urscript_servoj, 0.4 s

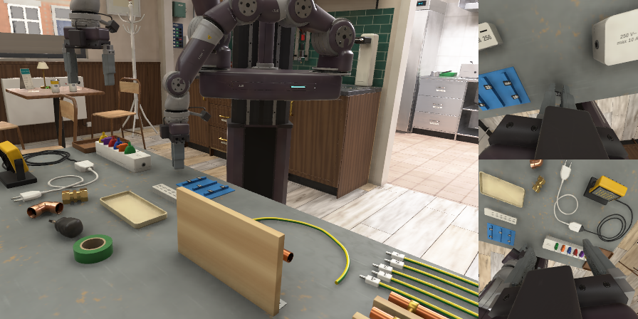R joints 57 11 20 107 0 42 -39, 251 -484 261, 0 0 -100, -31 -95 0, 94. L joints -72 64 15 66 -1 35 1, 212 -277 28, 1 0 -100, -95 -30 -1, 15. Torso joints 787. Camera 1161 -174 336, -95 7 -30, 7 100 3
servoj([0.9934, 0.1931, 0.3471, 1.8690, 0.0001, 0.7266, -0.6807]) # right
rq_move(0) # right
servoj([-1.2604, 1.1150, 0.2701, 1.1493, -0.0185, 0.6059, 0.0124]) # left
rq_move(215) # left
set_torso([0.787])

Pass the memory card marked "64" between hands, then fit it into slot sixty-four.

servoj([-1.2554, 1.1098, 0.2722, 1.1549, -0.0180, 0.6052, 0.0158]) # left
rq_move(216) # left
